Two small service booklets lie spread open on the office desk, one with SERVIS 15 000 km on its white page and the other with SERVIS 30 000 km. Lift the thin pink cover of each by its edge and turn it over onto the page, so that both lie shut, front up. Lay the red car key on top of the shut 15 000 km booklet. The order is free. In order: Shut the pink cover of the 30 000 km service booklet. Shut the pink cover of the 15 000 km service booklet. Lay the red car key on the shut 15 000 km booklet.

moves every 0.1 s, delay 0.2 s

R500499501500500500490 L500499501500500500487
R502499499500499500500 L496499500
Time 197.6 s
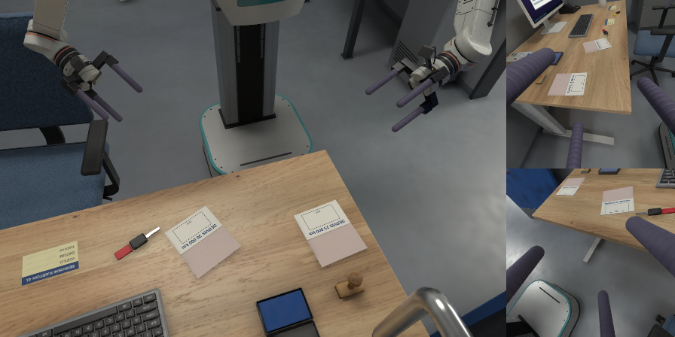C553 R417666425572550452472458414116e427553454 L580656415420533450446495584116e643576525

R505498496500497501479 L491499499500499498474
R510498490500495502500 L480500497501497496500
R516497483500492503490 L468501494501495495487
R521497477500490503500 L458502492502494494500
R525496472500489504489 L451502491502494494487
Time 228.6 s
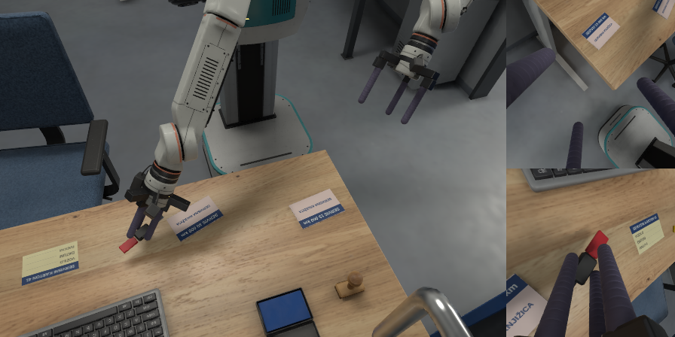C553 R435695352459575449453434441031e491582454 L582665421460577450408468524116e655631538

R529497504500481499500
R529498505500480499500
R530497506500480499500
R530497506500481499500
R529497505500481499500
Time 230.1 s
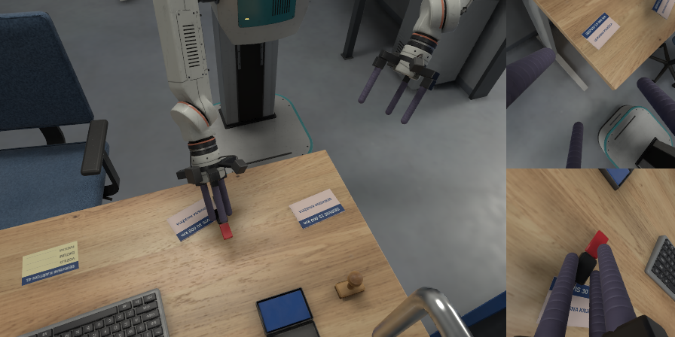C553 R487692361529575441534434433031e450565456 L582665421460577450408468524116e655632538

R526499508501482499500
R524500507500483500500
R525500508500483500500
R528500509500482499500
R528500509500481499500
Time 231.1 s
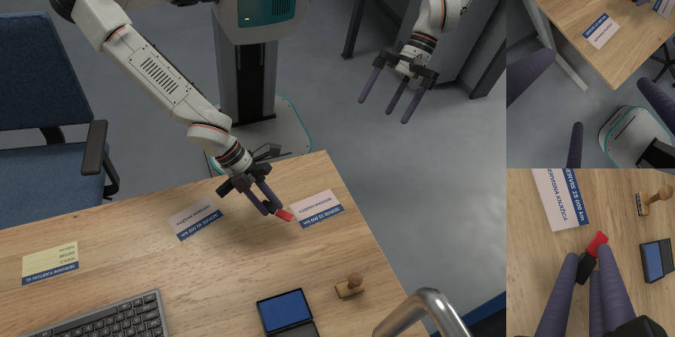C553 R516692369559576472569435468031e409603442 L582665421460577450408468524116e655632538

R529503511501481499500
R528503511500481500500
R527505510499482500500
R527505510500483499500 L499499501
R525507509500488499500
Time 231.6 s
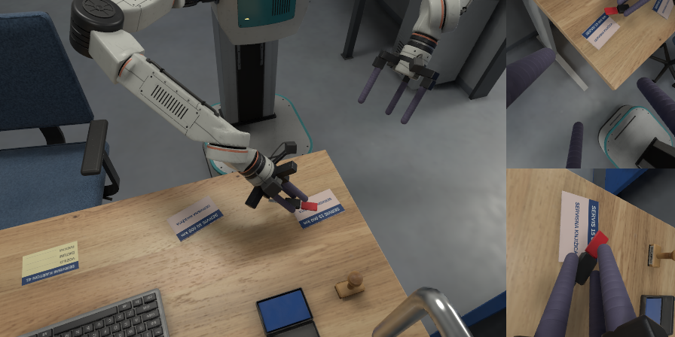C553 R531694374565576495575435495031e418616435 L582665421460577450408468524116e655631538

R523509507500493500500e521514493
R519511505
R514512504
R508512503
R503511501
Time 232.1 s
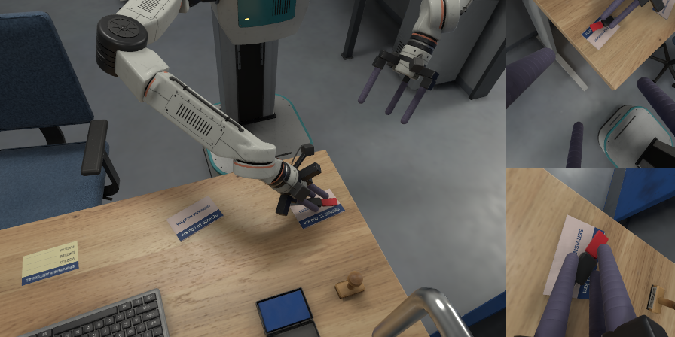C553 R544701378565576506575434507031e428622431 L582665421460577450408468524116e655631538

R501508501
R500505501
R499502501
hold
hold
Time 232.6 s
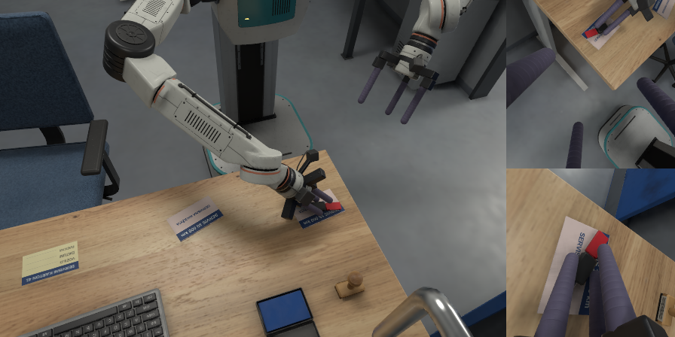C553 R546705378565575506575434506031e430624431 L582665421460577450408468524116e655631538

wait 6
R500499501500500500510
R500499501500500500509
hold
hold
R499498501
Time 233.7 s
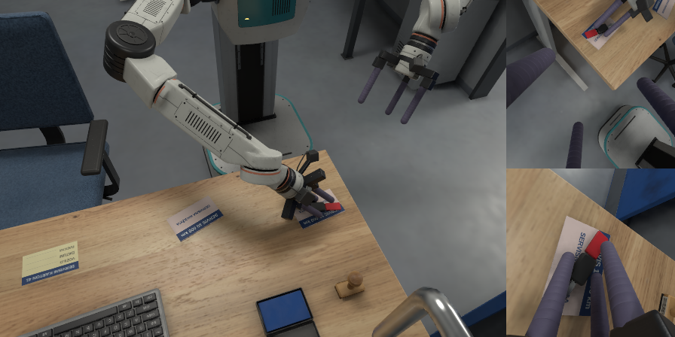C553 R546705378565575506575434506040e430624431 L582665421460577450408468524116e655631538

R498493501
R497486500
R493475500
R488464500500500500521e487487505
R482457499
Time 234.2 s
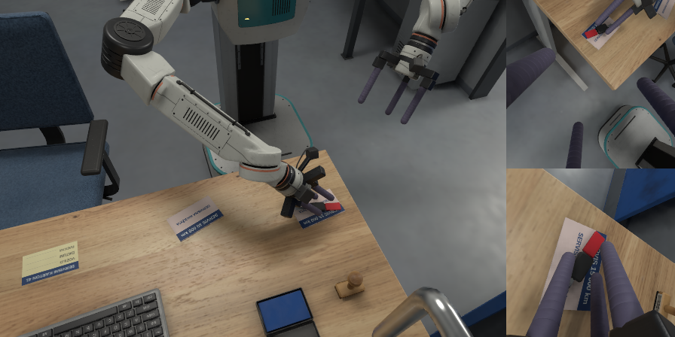C553 R544699378565576506575434506040e428621432 L582665421460577450408468524116e655631538

R477456499500500500540
R475457498500500500540
R474459499500499500540
R474463499501499500540e484491508
R476468499501500500540e486494507
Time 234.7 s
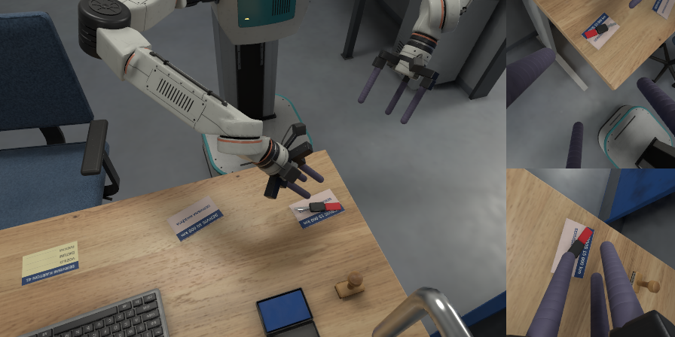C553 R532676377566575505575434507054e417611437 L582665421460577450408468524116e655631538

R482477499500500500536
R489485500
R495492500
hold
hold
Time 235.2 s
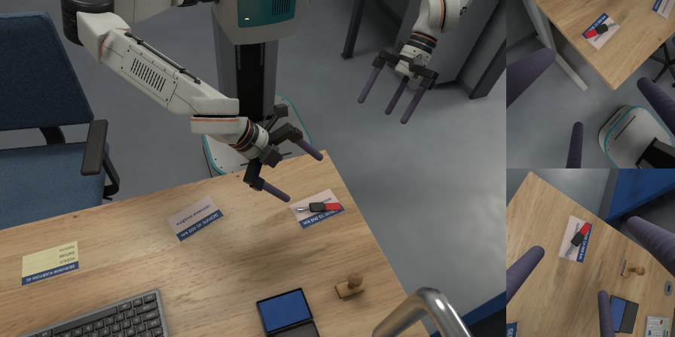C553 R524666376566575505575434507116e411608440 L582665421460577450408468524116e655631538

hold
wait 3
R500499502
hold
R500499501
hold
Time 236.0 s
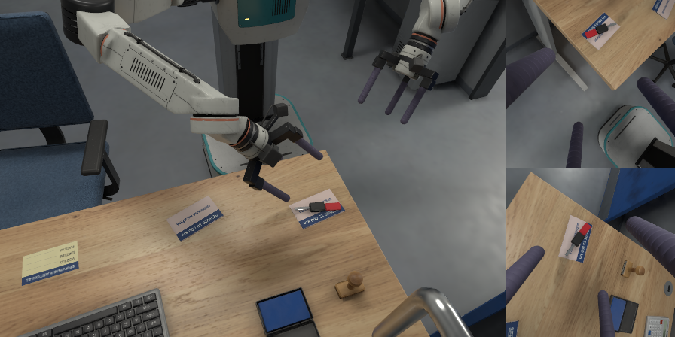C553 R524666376565575506575434507116e411607440 L582665421460577450408468524116e655631538

hold
hold
hold
hold
hold
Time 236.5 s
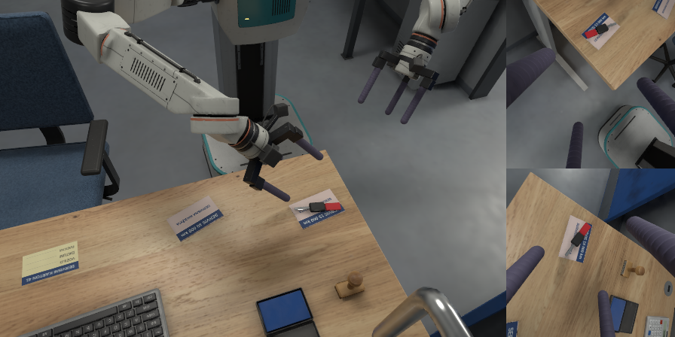C553 R524666376565575506575434507116e411607440 L582665421460577450408468524116e655631538

hold
hold
hold
hold
hold
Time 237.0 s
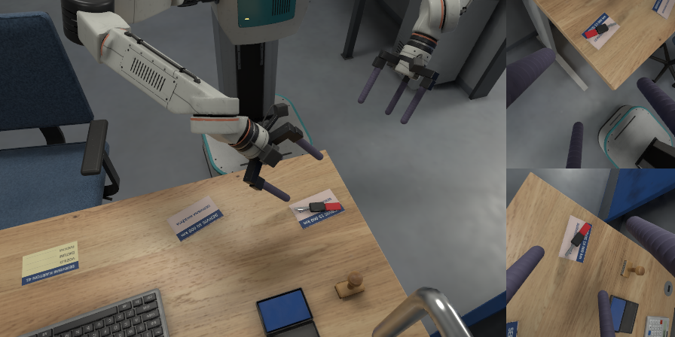C553 R524666376565575506575434507116e411607440 L582665421460577450408468524116e655631538

done
